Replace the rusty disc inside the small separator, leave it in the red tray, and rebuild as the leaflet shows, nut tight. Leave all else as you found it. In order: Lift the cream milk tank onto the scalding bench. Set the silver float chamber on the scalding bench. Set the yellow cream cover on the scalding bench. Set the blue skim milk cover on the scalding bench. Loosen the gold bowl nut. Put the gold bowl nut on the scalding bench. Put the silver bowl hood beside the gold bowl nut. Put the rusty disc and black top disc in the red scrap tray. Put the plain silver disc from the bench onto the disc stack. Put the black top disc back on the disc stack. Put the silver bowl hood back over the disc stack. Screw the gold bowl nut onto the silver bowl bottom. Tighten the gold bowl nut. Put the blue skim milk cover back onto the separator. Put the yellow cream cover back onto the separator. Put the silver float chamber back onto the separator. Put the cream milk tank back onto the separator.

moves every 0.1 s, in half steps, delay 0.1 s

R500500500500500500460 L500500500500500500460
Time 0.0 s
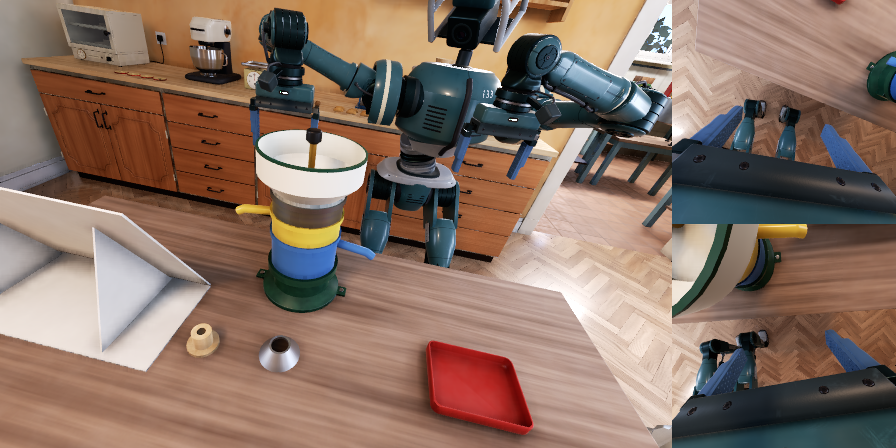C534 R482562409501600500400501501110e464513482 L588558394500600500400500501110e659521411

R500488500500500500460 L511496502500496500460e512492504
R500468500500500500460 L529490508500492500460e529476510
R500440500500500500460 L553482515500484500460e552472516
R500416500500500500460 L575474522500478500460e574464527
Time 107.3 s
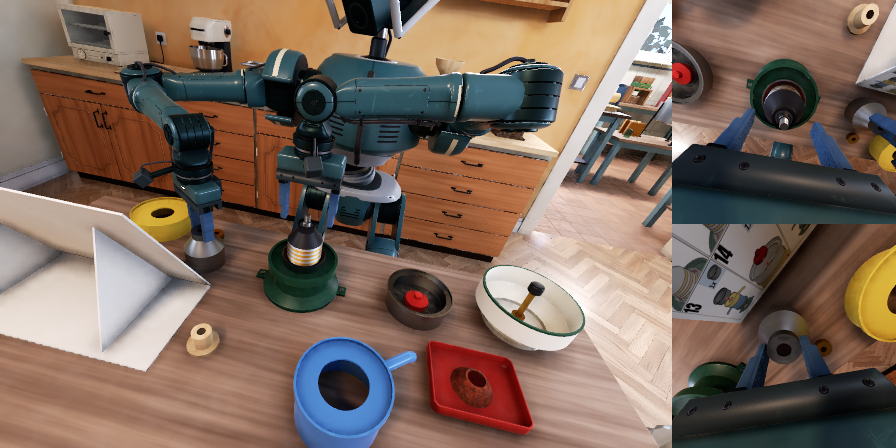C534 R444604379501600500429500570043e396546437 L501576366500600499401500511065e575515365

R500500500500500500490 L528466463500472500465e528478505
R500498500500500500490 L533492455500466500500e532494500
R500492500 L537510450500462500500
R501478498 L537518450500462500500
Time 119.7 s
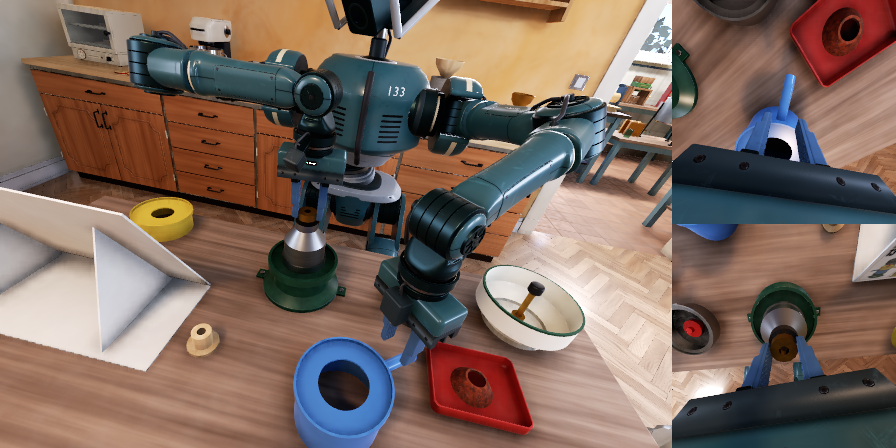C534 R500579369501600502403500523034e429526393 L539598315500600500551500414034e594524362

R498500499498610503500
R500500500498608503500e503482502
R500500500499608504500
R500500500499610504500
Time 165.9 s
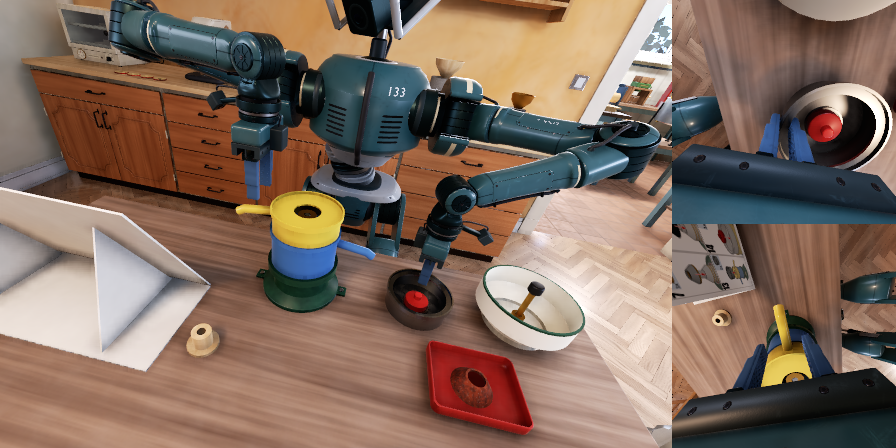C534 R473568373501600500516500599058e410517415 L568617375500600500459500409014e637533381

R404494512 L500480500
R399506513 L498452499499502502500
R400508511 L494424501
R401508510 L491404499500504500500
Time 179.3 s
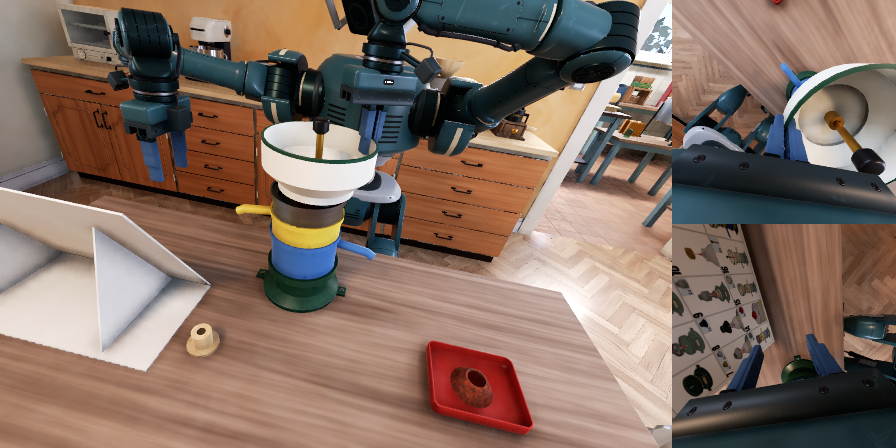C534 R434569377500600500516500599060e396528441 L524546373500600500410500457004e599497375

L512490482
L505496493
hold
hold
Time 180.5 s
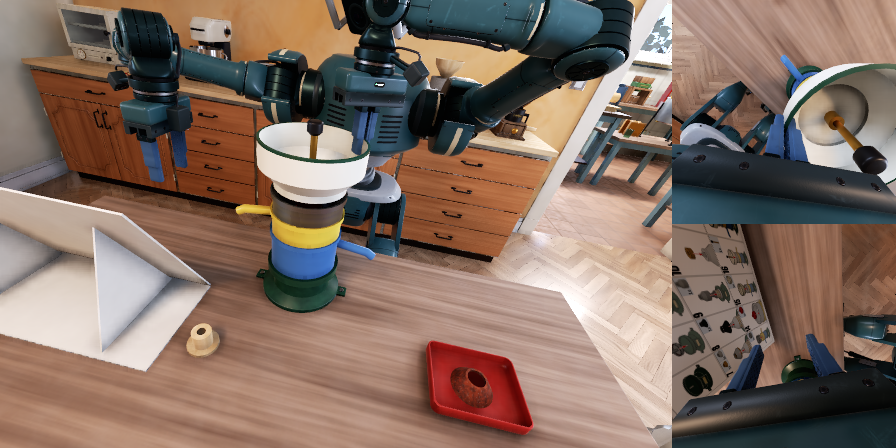C534 R434569377500600500516500599060e396528441 L520550379500600499410500457004e595496375

L498512499
L500514500
L500508500
L500500500
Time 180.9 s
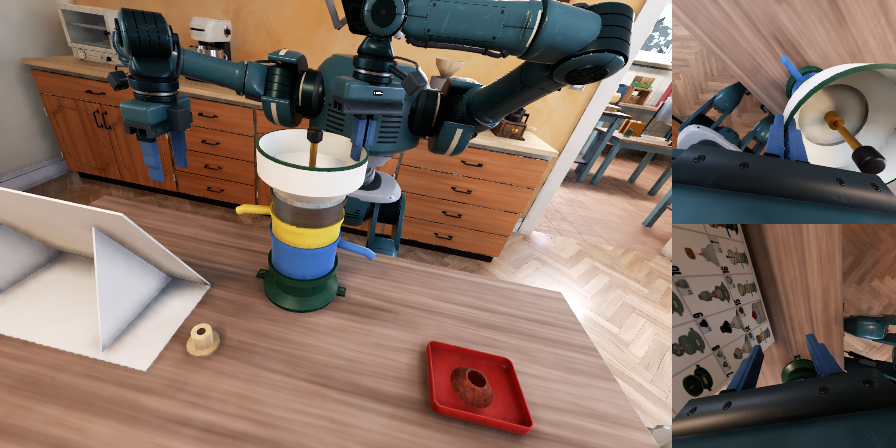C534 R434569377500600500516500599060e396528441 L520552378500600499410500457004e595497374

hold
hold
L500500500500500500524
hold
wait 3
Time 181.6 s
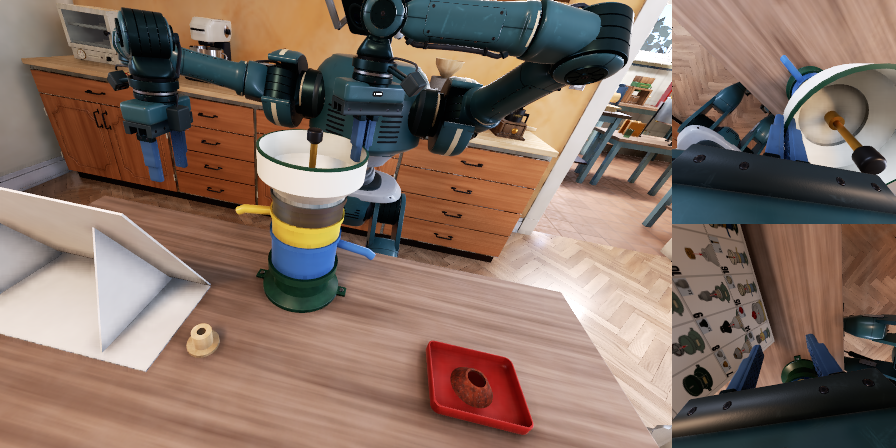C534 R434569377500600500516500599060e396528441 L520552378500600499410500457004e595497374

hold
hold
hold
hold
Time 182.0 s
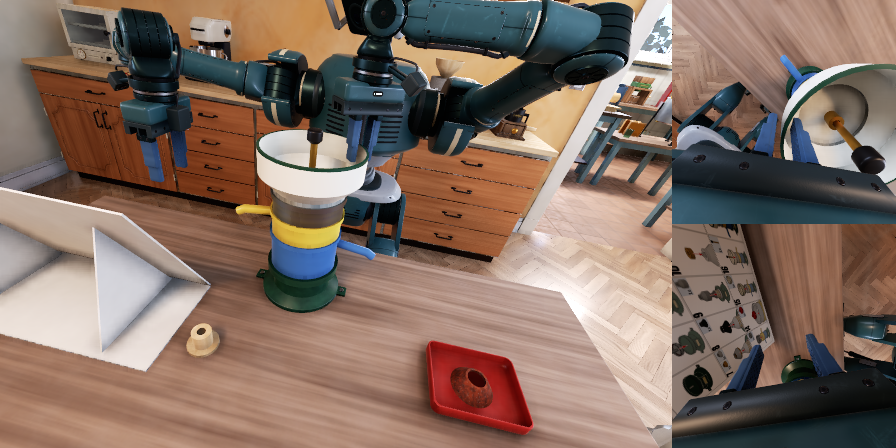C534 R434569377500600500516500599060e396528441 L520552378500600499410500457028e595497374

hold
L500494500
L500484500
L500468500e499482512
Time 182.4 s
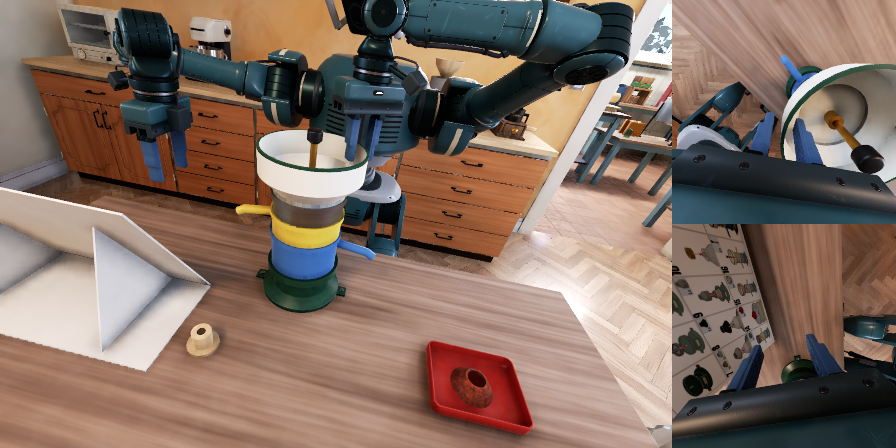C534 R434569377500600500516500599060e396528441 L520551378500600499410500457028e595497374

L500454500
L513446495500500500532
L540448481
L565462469
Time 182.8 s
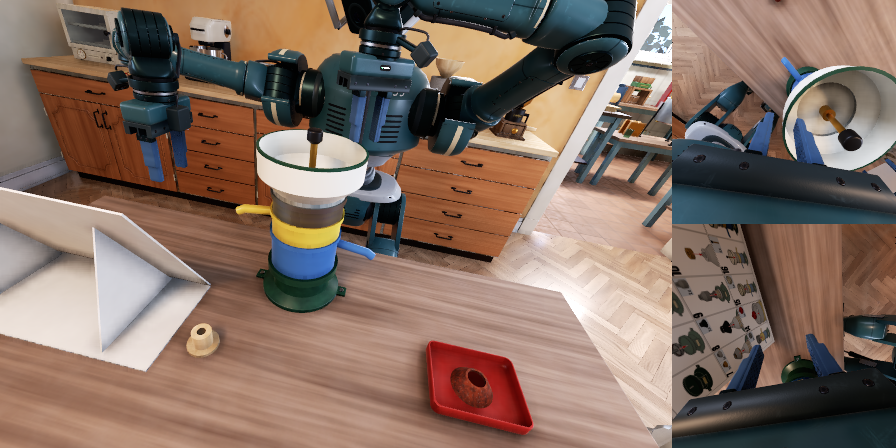C534 R434569377500600500516500599060e396528441 L524540377500600499410500457038e598494377

L581484463
L585498461e576522513
L589504459e575526518
L588504461e571530517
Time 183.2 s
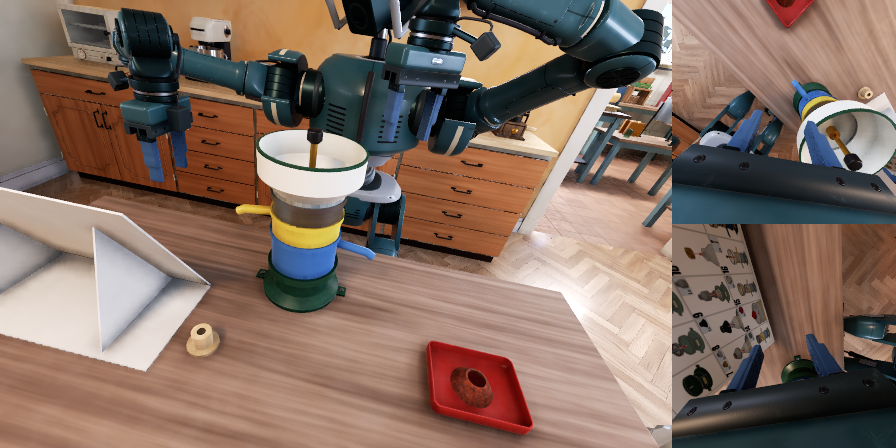C534 R434569377500600500516500599060e396528441 L542539369499600499410499457060e614499380

L589506459e568534518
L586506460e561532520
L583506460e556532521
L574504466e546526522
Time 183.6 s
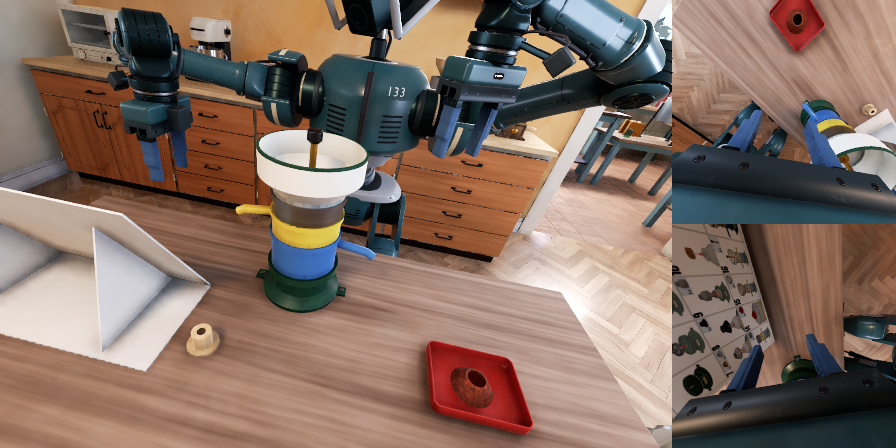C534 R434569377500600500516500599060e396528441 L560540360500600500410499457060e628506384

L556502475
L532502485
L512500494
hold
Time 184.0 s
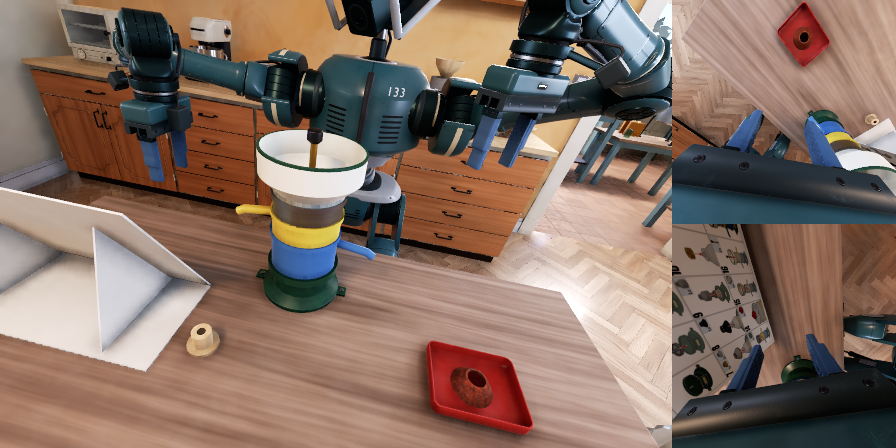C534 R434569377500600500516500599060e396528441 L569540356500600500410500457060e633509386

L500500500
hold
hold
hold
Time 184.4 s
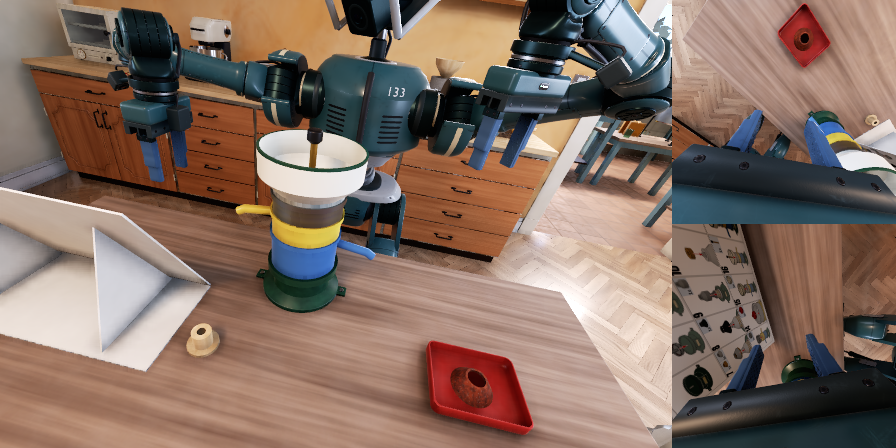C534 R434569377500600500516500599060e396528441 L569540356500600499410500457060e633509386

hold
hold
hold
hold
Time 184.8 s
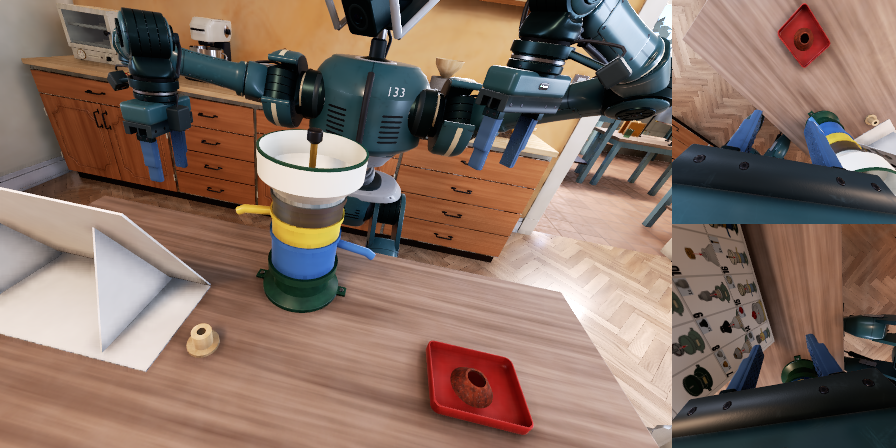C534 R434569377500600500516500599060e396528441 L569540356500600499410500457060e633509386

done
